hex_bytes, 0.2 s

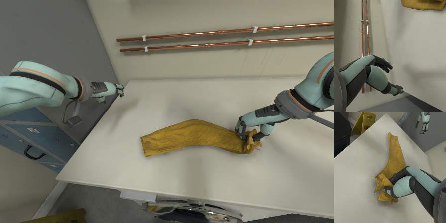R 210 289 180, 15 99 -8, -88 17 44, 0, tips 15 35 104, 17 48 105, 5 46 104. L -225 225 342, -31 76 57, -84 7 -54, 52, tips 13 -7 105, 18 -72 106, 3 -71 105. Base. Head 15 24. Camera 330, -6 67 74, 100 8 0

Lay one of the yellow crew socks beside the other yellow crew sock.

7F98277DF992805800FFF80080080080080080080080080080080080080080080058E800800800800800800800800800800800800800800
